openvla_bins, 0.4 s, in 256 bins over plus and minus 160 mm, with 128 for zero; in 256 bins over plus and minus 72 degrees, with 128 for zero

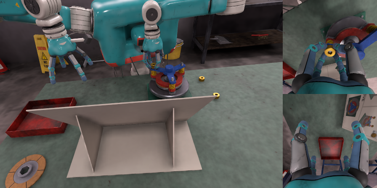R -242 -81 541, 8 75 65, -67 53 -52, 126, tips 0 -73 123, 72 0 123, 0 72 123, -72 0 123. L 54 -132 685, 9 75 65, 89 -35 29, 25, tips 0 20 124, 19 0 125, 0 -18 125, -19 0 124. Base. Camera 490, -9 -76 -64

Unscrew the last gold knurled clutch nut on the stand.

128 128 128 128 128 128 255 128 128 128 128 128 128 128 128 128 128 128 128 128 128 128 128 125 125 15 128 120 125 118 128 123 128 136 123 139 128 122 128 128 128
